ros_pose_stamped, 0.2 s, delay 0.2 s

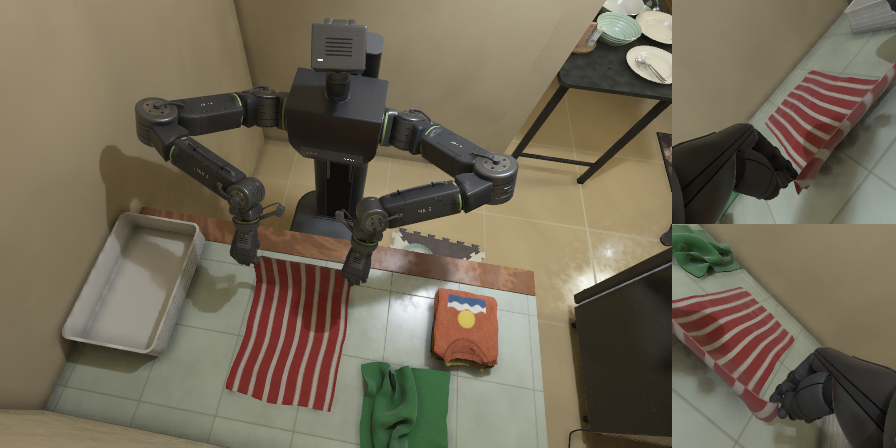R 501 -132 1000, -5 0 -100, 100 3 -5, 0, tips 11 47 100, 18 38 104, 4 31 101, -10 38 102, -23 40 91. L 497 119 1000, -5 1 -100, -98 17 5, 0, tips 11 -42 101, 18 -39 105, 2 -41 106, -11 -38 102, -23 -40 92. Base. Camera 826 125 1909, -46 -7 -89, -19 98 2
right_pose: {position: {x: 0.5013, y: -0.1324, z: 0.9998}, orientation: {x: -0.696, y: -0.718, z: 0.019, w: 0.019}}
right_gripper: {position: 0.0000}
right_thumb: {thumb_x: 0.0108, thumb_y: 0.0471, thumb_z: 0.0996}
right_index: {index_x: 0.0179, index_y: 0.0379, index_z: 0.1040}
right_middle: {middle_x: 0.0043, middle_y: 0.0313, middle_z: 0.1011}
right_ring: {ring_x: -0.0101, ring_y: 0.0383, ring_z: 0.1023}
right_little: {little_x: -0.0228, little_y: 0.0401, little_z: 0.0912}
left_pose: {position: {x: 0.4967, y: 0.1190, z: 1.0000}, orientation: {x: 0.642, y: -0.766, z: -0.019, w: 0.018}}
left_gripper: {position: 0.0000}
left_thumb: {thumb_x: 0.0107, thumb_y: -0.0416, thumb_z: 0.1013}
left_index: {index_x: 0.0176, index_y: -0.0392, index_z: 0.1045}
left_middle: {middle_x: 0.0022, middle_y: -0.0407, middle_z: 0.1056}
left_ring: {ring_x: -0.0106, ring_y: -0.0379, ring_z: 0.1025}
left_little: {little_x: -0.0228, little_y: -0.0403, little_z: 0.0921}
base: {forward: 0.0000, left: 0.0000, turn_left: 0.000}

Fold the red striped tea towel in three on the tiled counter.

right_pose: {position: {x: 0.5177, y: -0.1336, z: 0.9766}, orientation: {x: -0.701, y: -0.713, z: 0.020, w: 0.020}}
right_thumb: {thumb_x: 0.0173, thumb_y: 0.0681, thumb_z: 0.0851}
right_index: {index_x: 0.0150, index_y: 0.0205, index_z: 0.0942}
right_middle: {middle_x: 0.0047, middle_y: 0.0286, middle_z: 0.0996}
right_ring: {ring_x: -0.0101, ring_y: 0.0387, ring_z: 0.1023}
left_pose: {position: {x: 0.5171, y: 0.1162, z: 0.9774}, orientation: {x: 0.652, y: -0.758, z: -0.024, w: 0.023}}
left_thumb: {thumb_x: 0.0173, thumb_y: -0.0666, thumb_z: 0.0846}
left_index: {index_x: 0.0155, index_y: -0.0209, index_z: 0.0944}
left_middle: {middle_x: 0.0041, middle_y: -0.0296, middle_z: 0.0988}
left_ring: {ring_x: -0.0106, ring_y: -0.0379, ring_z: 0.1024}
left_little: {little_x: -0.0227, little_y: -0.0403, little_z: 0.0921}
base: {forward: -0.0001, left: 0.0000, turn_left: 0.000}
